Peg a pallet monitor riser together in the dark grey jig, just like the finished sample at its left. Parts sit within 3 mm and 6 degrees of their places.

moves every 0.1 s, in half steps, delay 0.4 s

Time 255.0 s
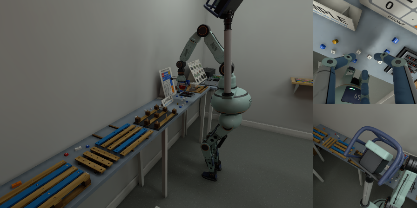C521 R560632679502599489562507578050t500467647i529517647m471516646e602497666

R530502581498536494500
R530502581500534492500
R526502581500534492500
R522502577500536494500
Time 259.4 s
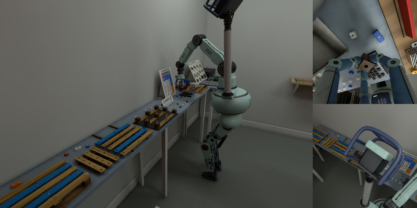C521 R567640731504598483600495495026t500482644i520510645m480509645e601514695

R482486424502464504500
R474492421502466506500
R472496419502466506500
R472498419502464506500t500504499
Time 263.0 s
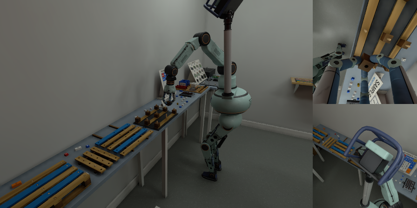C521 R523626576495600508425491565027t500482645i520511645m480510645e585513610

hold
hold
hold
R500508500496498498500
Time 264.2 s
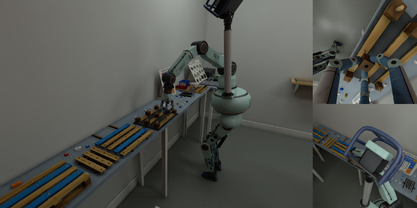C521 R519637562496600508413492549027t500482645i520511645m480510645e580526601

R500534500
R500518500
R500506500
hold
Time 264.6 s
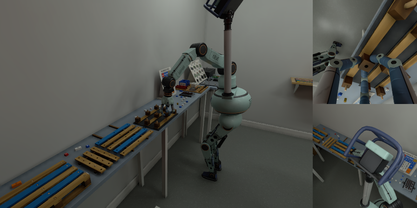C521 R519644562496600508413492549027t500482645i520511645m480510645e578531599

hold
Ri487496495m514498495
Rt500500499i495499499m505500499
R500500500t500499500i501501500m499500500
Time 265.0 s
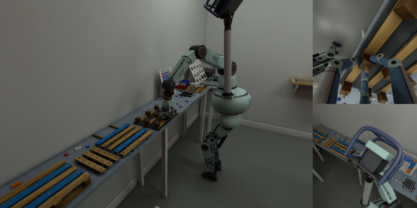C521 R519649562496600508413492549027t500482645i520511645m480510645e577533599

Rt500497500i502502500m497502500
Rt500495501i504503500m496503500
Rt500490501i506505500m494505500
Rt500491501m495504501
Ri502502501m498502501
Rt500497501
hold
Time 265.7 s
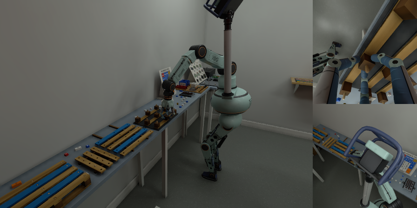C521 R519649562496600508413492549035t500478645i524513646m476512645e577533599

hold
R500498500
R500494500t500497500i502501500m498502500
R500484500
R500472500
R500454500
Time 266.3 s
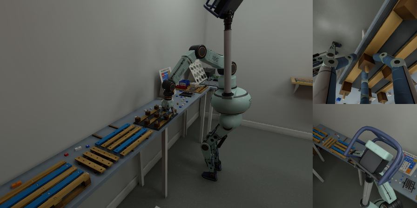C521 R519649562496600508413492549046t500469647i527516647m473515646e577533599

R500442500
R500440500
R502446500500500498500
R502460500
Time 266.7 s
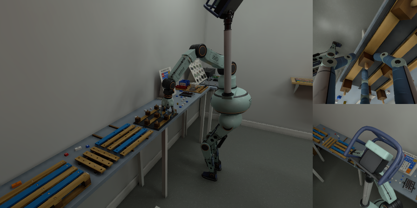C521 R519645562496600508413492549050t500467647i528516647m472517646e578531599

R498472500
R500486500
hold
R500500500
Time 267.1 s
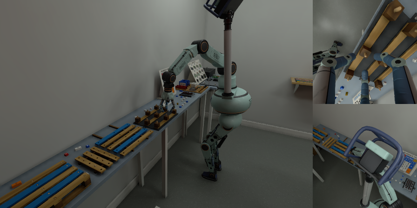C521 R519633562496600508413493549051t500467647i529517647m471517646e581524601

hold
hold
B500501500
B500503500
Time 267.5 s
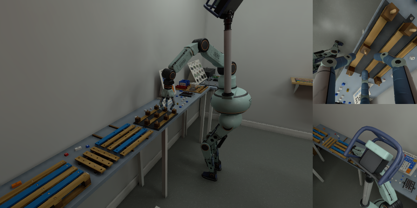C521 R519629562496600508413493549051t500467647i529517647m471517646e582522602

B500505500
B499507500
B499509500
B499512500
B499514500
B499516500
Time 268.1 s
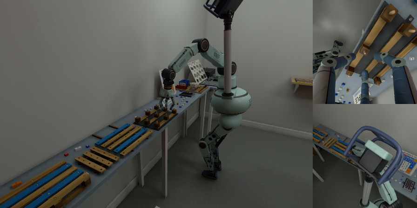C521 R518629561496600508413493549051t500467647i529517647m471517646e581522601

B499517499
B498519499
B498521500
B498522500
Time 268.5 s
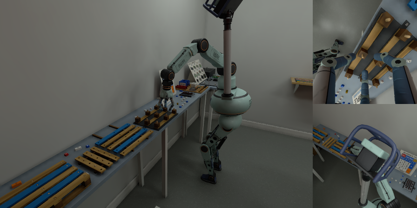C521 R517629557496600508413493549051t500467647i529517647m471517646e579522597

B498524500
B498526500
B498528499
B498529499
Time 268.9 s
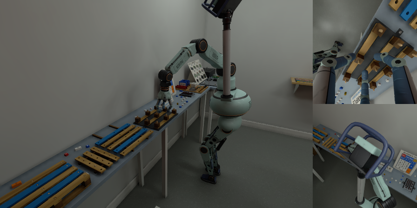C521 R513629550496600508413493549051t500467647i529517647m471517646e575522589

B498531500
B497532500
B497533499
B497534499
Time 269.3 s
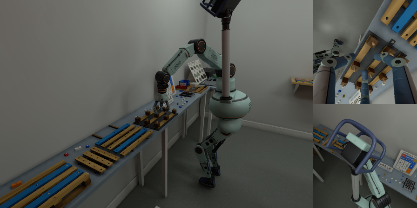C521 R507629539496600508413493549051t500467647i529517647m471517646e570522579

B497535500
B497537500
B497537499
B497538499
